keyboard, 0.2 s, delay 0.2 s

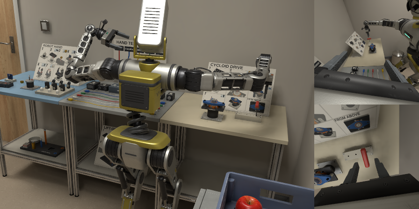R 603 548 1678, 0 100 -1, 94 -1 -35, 46. L -187 299 1843, 95 28 -16, -27 43 -86, 110. Base. Camera 704, 1 35 94, 100 -3 0

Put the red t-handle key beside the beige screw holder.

R> r1
